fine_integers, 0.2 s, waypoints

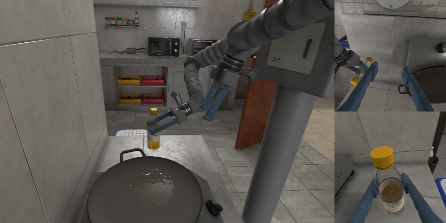R 559 -240 139, 90 -11 -42, -12 -99 -1, 52. L 434 -8 303, 22 -21 -95, 43 90 -10, 60. Camera 810 494 569, -37 -83 -41, -92 39 3
55924,-23959,13931,25909,-1582,16614,5230,43446,-798,30272,6099,28008,-2364,5961

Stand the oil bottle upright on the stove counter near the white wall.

60410,-28259,14038,25771,-1828,16389,4698,43435,-807,30269,6102,28012,-2366,5961
